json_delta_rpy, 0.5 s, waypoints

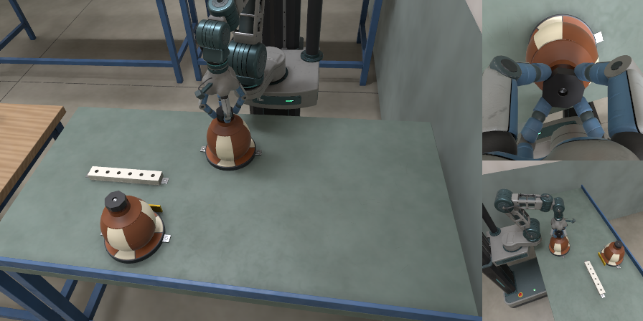R 398 -92 1033, 0 -1 -100, -92 -38 1, 48, tips 0 -33 157, 34 0 157, 0 34 157, -33 0 157. Base. Camera 1253 164 1785, -65 -17 -74, -16 98 -9

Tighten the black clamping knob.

{"arm": {"position": {"x": 1.0, "y": -0.1, "z": 0.0}, "rotation": {"roll": -0.4, "pitch": 0.1, "yaw": -27.3}, "grip": 0.36, "thumb": {"thumb_x": 0.0, "thumb_y": -6.0, "thumb_z": 0.1}, "index": {"index_x": 6.2, "index_y": 0.0, "index_z": 0.2}, "middle": {"middle_x": 0.0, "middle_y": 6.3, "middle_z": 0.1}, "ring": {"ring_x": -6.1, "ring_y": 0.0, "ring_z": 0.2}}}
